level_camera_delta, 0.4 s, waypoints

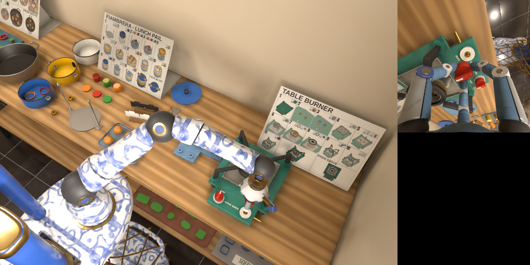R 193 1091 473, -2 100 1, -100 -2 -7, 29, tips 0 -23 145, 20 10 145, -20 11 146. Base. Camera 2079, 1 81 58, 100 -1 0

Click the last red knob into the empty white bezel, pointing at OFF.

R503514500500500499486t500507497i493495497m508494497 B500500500
